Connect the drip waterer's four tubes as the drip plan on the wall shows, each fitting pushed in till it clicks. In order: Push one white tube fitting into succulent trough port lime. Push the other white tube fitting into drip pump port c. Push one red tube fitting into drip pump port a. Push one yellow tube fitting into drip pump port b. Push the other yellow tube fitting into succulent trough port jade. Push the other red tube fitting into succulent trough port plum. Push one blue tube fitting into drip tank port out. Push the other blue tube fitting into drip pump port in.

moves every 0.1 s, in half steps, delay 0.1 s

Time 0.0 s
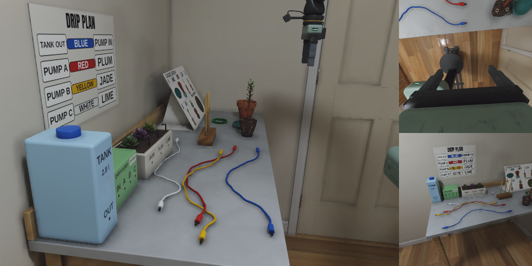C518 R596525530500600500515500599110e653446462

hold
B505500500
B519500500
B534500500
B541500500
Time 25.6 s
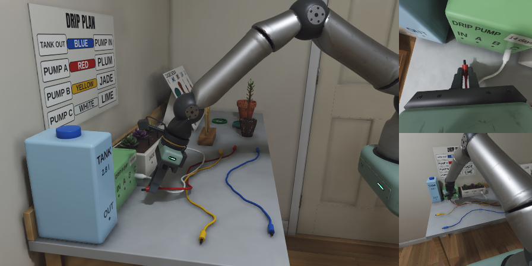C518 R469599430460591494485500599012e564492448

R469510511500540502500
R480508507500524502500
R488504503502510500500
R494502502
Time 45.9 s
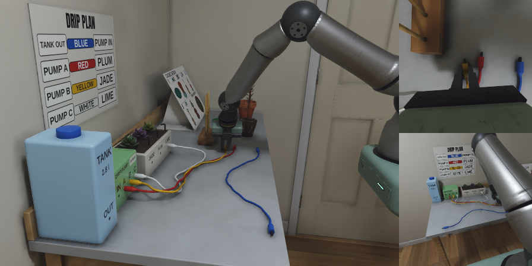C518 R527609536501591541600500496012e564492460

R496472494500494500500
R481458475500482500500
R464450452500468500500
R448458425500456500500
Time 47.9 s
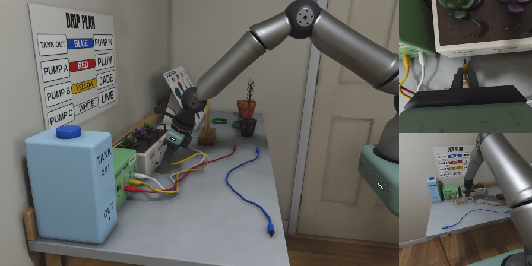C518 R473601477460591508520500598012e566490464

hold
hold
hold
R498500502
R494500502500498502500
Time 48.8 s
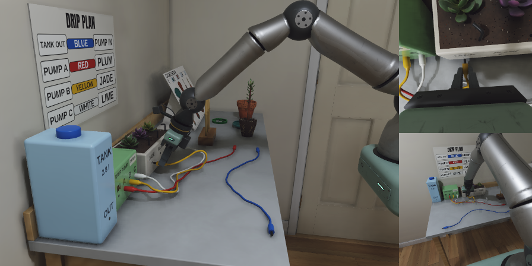C518 R471601478459591508520500598012e565492465

R490500504
R490502502
R488502503
R486502503
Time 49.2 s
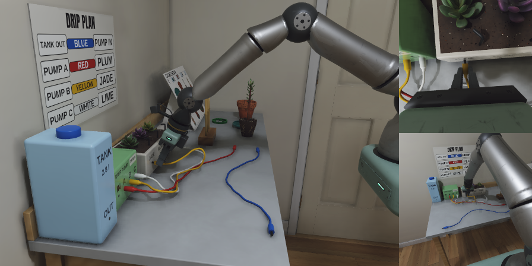C518 R469601478459591508520500598012e565493465

R486502503
R484502503
R480502505502498502500
R478502505
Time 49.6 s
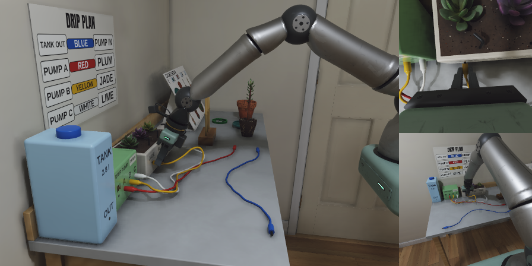C518 R468601478460591508520500598012e564494465

R484502503500500502500
hold
R490502504
R496502504
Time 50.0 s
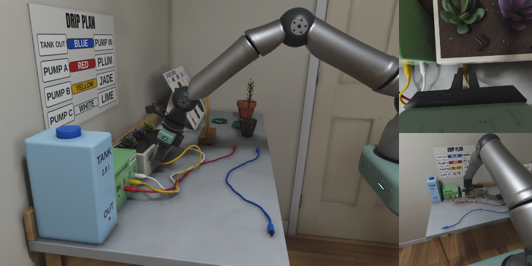C518 R466601479461592508519500598012e563496466

R500502502
hold
R500500502
hold
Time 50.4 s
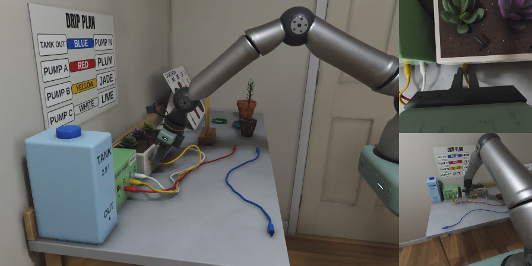C518 R466601479459591508519500598012e563495466

hold
hold
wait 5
R500500502500502500514
hold
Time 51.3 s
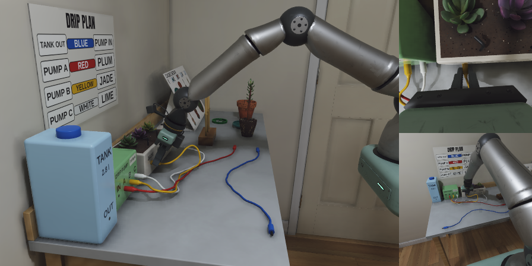C518 R466601479459591508519500598012e563495466

hold
hold
hold
R506494500500504500500
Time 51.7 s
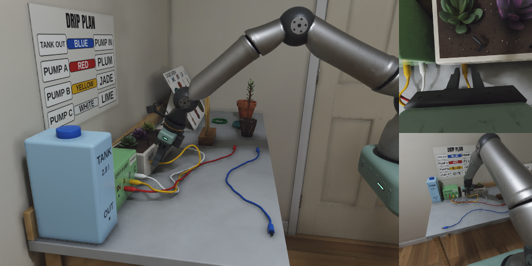C518 R466601479460591508520500598026e563495466

R512482501500512500500
R529470511500526502500
R555464529502540502500
R576468550502548500500
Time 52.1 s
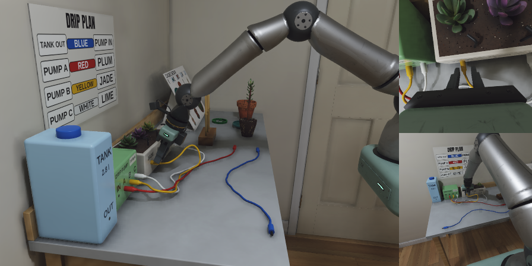C518 R470598480460591512530500595026e565491462

R589478568500554500500
R596490583500556500500
R598494587500556498500
R596498587500556498500
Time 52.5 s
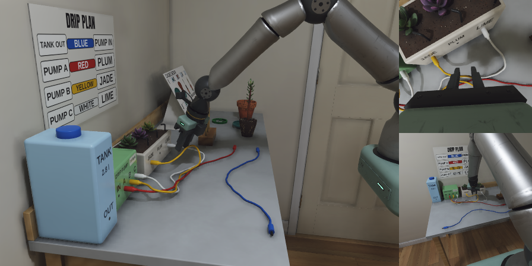C518 R489592494467590527564500577026e572480454

R596502589500556500500e510488496
R594504589502554500500
R594504591502554498500
R592506587500556498500
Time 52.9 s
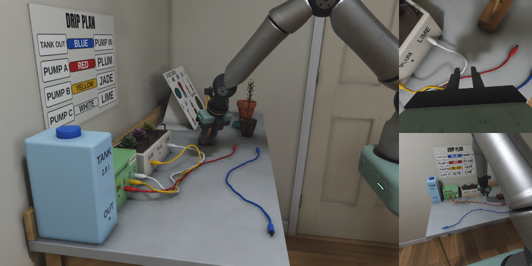C518 R510592513481590538590501544026e575477452

R592510587500556500500
R580512576502554500500
R565512561502552498500
R544514542502542498500
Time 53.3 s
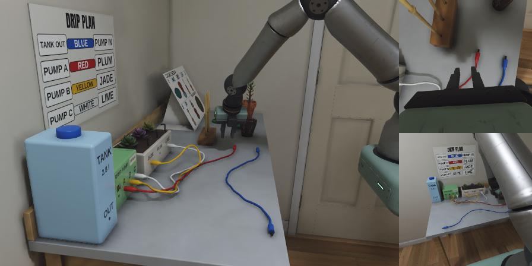C518 R530594531498590543600501503026e573479455

R525514525500528500500
R511510511500514500500
hold
R502502500
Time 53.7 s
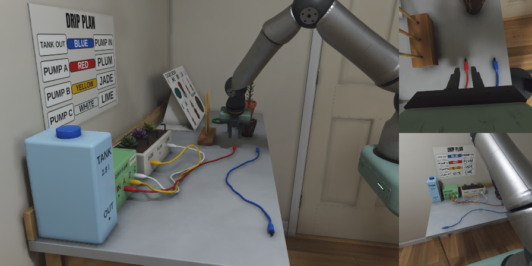C518 R536597538508590542598500480026e569484456

hold
R500500500
R500506500
R500514504
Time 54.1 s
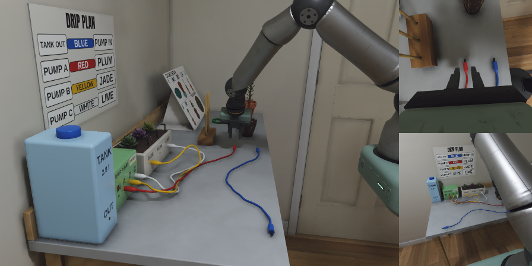C518 R537597538509590542598500480026e569484456

R502526508
R502538510
R502542510502498500500
R502536508
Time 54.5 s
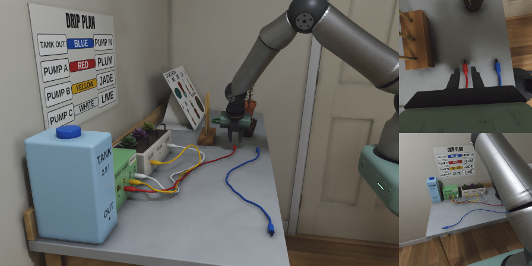C518 R537603539509590542598500480026e567488458

R500528504
R500518502
R500510500
hold
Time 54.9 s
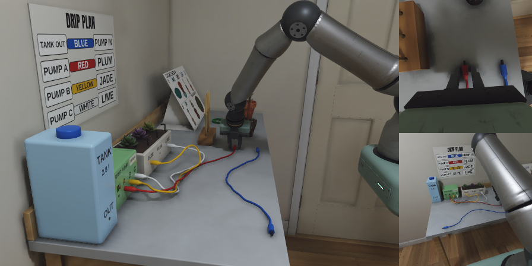C518 R537609540509590543598500480026e564492460

hold
R500500500500500500474
hold
hold
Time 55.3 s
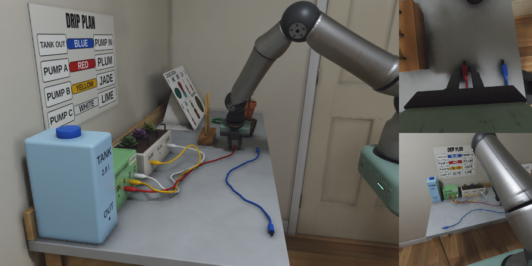C518 R537609540508590543598500480013e564492460

hold
hold
hold
hold
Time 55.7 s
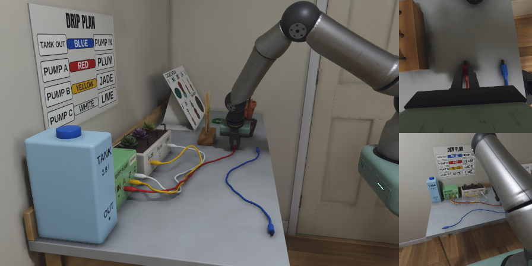C518 R537609540508590543598500480012e564492460

hold
hold
hold
R500490500500498500500
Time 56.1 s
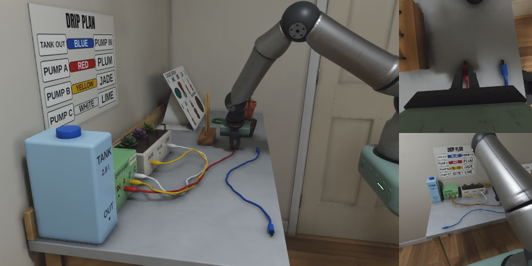C518 R537609540508590543598500480012e564492460

R496478498500494500500
R485462487500482500500
R469452474500468500500
R450456457500458500500
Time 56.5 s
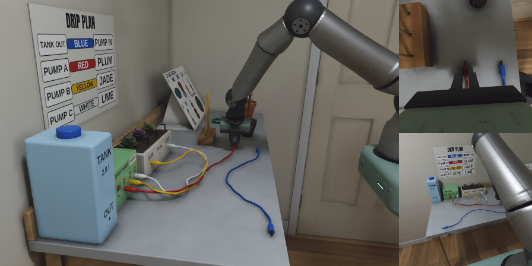C518 R536605539505590544599500487012e567488459

R435470445500450500500
R425482436500446500500
R423488434500446500500
R421494434500446500500
